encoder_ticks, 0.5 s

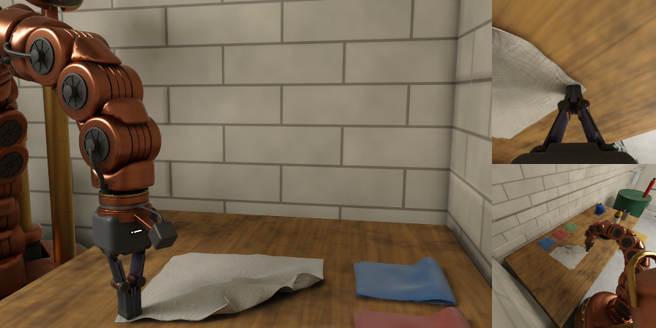R joints -35 8 15 20 -28 25 17, 536 156 16, 0 1 -100, 22 -98 -1, 0. Torso joints 447. Camera 1121 -24 297, -84 52 -15, 53 85 0
1650,2136,2220,2273,1727,2336,2239,0,447

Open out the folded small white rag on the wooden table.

1709,2128,2229,2282,1704,2335,2236,0,446
